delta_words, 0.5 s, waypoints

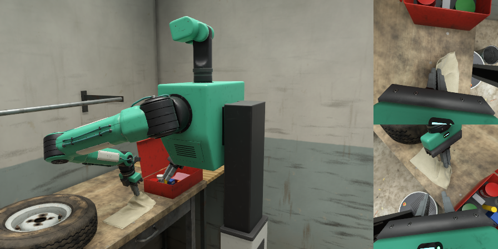R -109 507 1378, -54 81 -23, -40 0 92, 31. L -261 587 1376, 21 94 27, 80 -1 -60, 2. Base. Camera 656, 0 17 98, 100 2 0

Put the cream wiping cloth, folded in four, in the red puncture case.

R right 0 L right 3 up 13 near 13 tipaway 6 cw 5 tipright 5 close 2 B500500500
